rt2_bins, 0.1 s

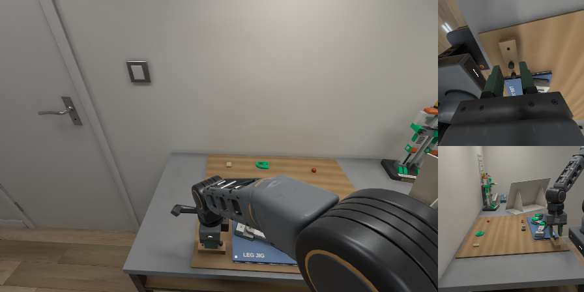R 349 216 73, -1 0 -100, 100 1 -1, 32. Base. Camera 28 173 622, 82 6 -57, 7 -100 0

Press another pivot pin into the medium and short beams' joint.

0 128 128 124 128 128 128 169 128 128 128
